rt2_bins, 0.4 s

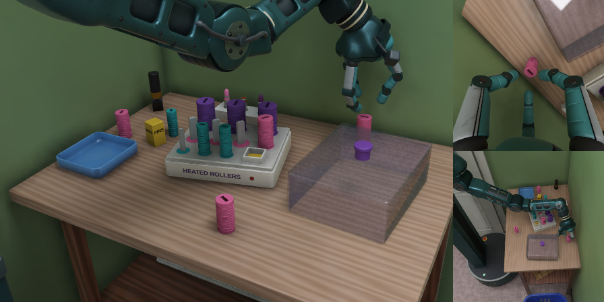R 668 -230 900, 16 -6 -99, -24 97 -9, 42, tips 0 -29 153, 25 15 153, -25 15 152. Camera -260 -420 1309, 77 41 -49, 44 -89 -5

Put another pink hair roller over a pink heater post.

0 128 127 118 129 128 127 183 128 128 128 128 128 128 128 128 128
